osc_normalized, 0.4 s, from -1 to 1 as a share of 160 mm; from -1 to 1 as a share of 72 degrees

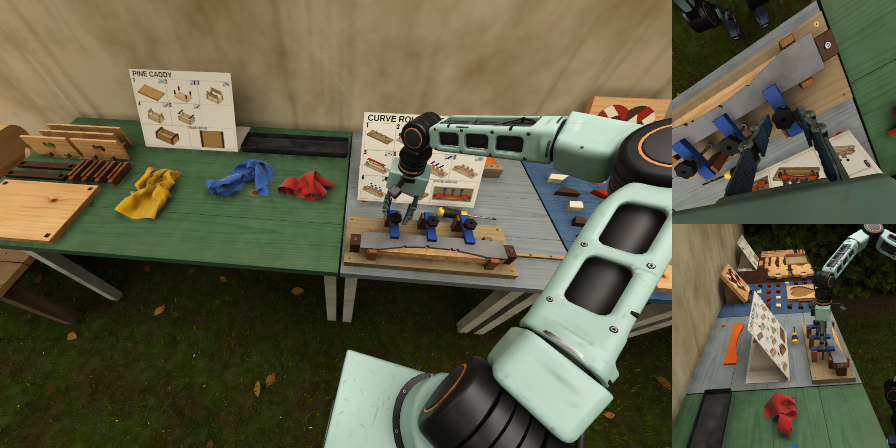R 519 117 921, 0 1 -100, 7 100 1, 46. Base. Camera -8 155 1528, 58 16 -80, 27 -96 0

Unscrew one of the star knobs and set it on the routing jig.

[-0.004, 0.003, -0.001, 0.000, 0.008, -0.705, 0.33, 0.000, 0.000, 0.000]
